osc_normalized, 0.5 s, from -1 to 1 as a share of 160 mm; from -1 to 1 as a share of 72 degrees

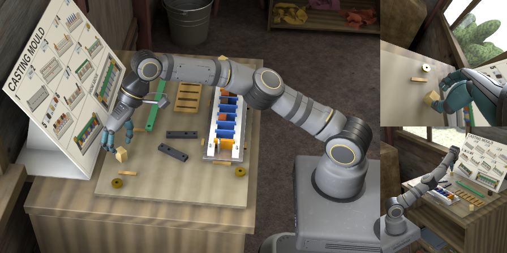R 638 98 68, 0 -1 -100, 69 72 0, 32, tips 13 17 104, 20 61 105, 6 62 105. Base. Camera 360 1114 1112, 7 -72 -69, -100 -9 -1

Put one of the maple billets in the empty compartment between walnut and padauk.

[-0.002, -0.004, -0.089, 0.003, 0.006, 0.007, 0.63, 0.001, 0.021, 0.000, 0.000, -0.037, 0.000, 0.003, -0.038, 0.000, 0.000, 0.000, 0.000]
